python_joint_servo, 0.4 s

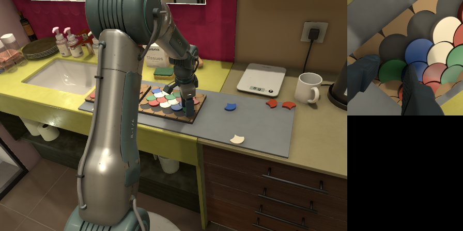R joints -6 34 102 10 34 52, 617 91 864, 17 12 -98, 79 58 20, 40. Torso joints 109. Base. Camera -76 -242 1500, 65 37 -67, 40 -91 -12
arm.servo_j([-0.112, 0.588, 1.787, 0.181, 0.592, 0.905])
arm.gripper.move(0.040)
torso.move(0.109)
base.move(0.000, 0.000, 0.000)

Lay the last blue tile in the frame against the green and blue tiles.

arm.servo_j([-0.072, 0.578, 1.746, 0.202, 0.663, 0.756])
arm.gripper.move(0.044)
